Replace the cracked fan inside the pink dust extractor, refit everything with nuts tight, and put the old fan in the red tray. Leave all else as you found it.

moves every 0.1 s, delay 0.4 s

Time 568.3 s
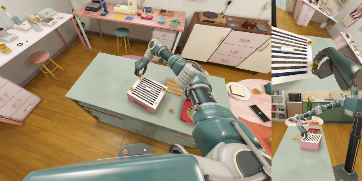C558 R510642379500600500411500453020t515527624i524562625m506562625r490542560l478541554e557579319 E495558

R499512496
R499512498
R498510498
R499507498
R499505498
R499504498t500506499i500500501m500495499r500500499l501500499
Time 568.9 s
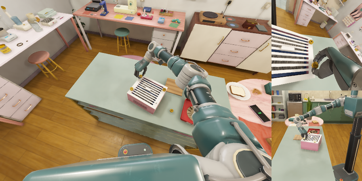C558 R510647378500600500411500453020t515527624i524562625m506562625r490542560l478541554e556580319 E495558

hold
hold
Ri499498499
hold
R499500498500503500500t500507498m499496498
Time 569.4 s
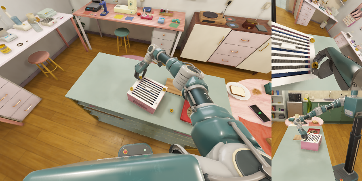C558 R509649378500600500411500454020t515527624i524562626m506561625r490542559l479540553e555581319 E495558

R499500499500518500500t500508498
R499500499500536500500r499500499l500501499
R500500498500546501500e552509478
R500500498500548501500t502508499
R499500498500545501500i500497499
R498500498500541501500
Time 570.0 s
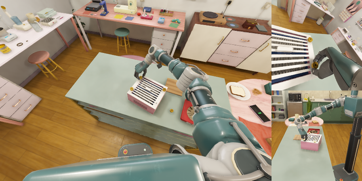C558 R510650378501600500402501478019t514527624i523562625m506560625r490542559l479541553e565584315 E495558

R498500498500538501500
R499500498500537501500e509512488
R499500499500537500500e500529483
R499500499500540500500e491538482
R500500499500545500500t504507498m500495498r500501499
